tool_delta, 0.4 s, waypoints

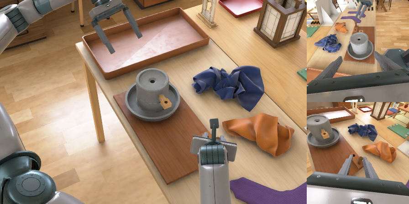R 204 978 708, 17 66 74, 97 1 -23, 42. L -104 897 1105, 50 67 -54, -73 0 -68, 128. Camera 1115, 0 75 66, 100 0 0

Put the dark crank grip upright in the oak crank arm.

R483516513494502505500 L499500500
